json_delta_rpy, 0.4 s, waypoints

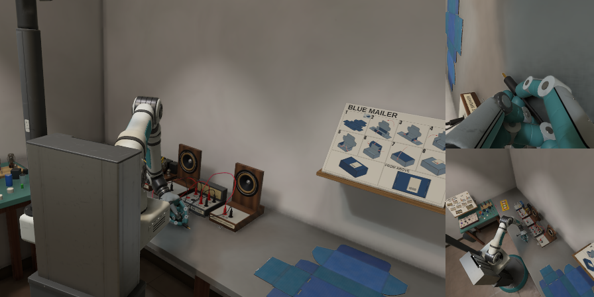R 480 -10 17, -33 -75 -58, 72 19 -66, 22, tips 0 24 110, 7 -4 143, -16 -19 81, -6 6 142, -15 -5 147. Base. Camera -720 -542 787, 91 29 -30, 33 -94 9

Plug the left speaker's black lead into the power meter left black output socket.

{"arm": {"position": {"x": 2.9, "y": 0.8, "z": 42.1}, "rotation": {"roll": 9.9, "pitch": -0.6, "yaw": -7.4}, "grip": 0.12, "thumb": {"thumb_x": 0.0, "thumb_y": 4.6, "thumb_z": -9.7}, "index": {"index_x": -9.9, "index_y": 6.1, "index_z": -7.6}, "middle": {"middle_x": 3.4, "middle_y": 2.0, "middle_z": 11.6}, "ring": {"ring_x": 8.6, "ring_y": -7.1, "ring_z": -8.0}, "little": {"little_x": 0.6, "little_y": 0.2, "little_z": -0.2}}, "base": {"forward": 0.1, "left": 0.2, "turn_left": 0.0}}
